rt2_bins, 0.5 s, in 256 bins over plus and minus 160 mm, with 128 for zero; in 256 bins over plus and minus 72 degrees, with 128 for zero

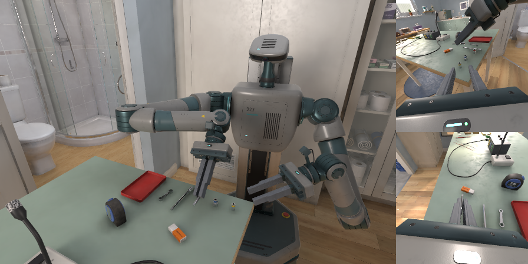R 586 -156 876, 78 -6 -63, -19 -97 -15, 7. L 508 5 844, 39 -85 -34, -91 -42 0, 42. Camera 1120 13 1334, -87 -28 -41, -30 95 -1

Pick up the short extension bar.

0 126 126 134 179 138 87 255 128 128 128 128 128 128 172
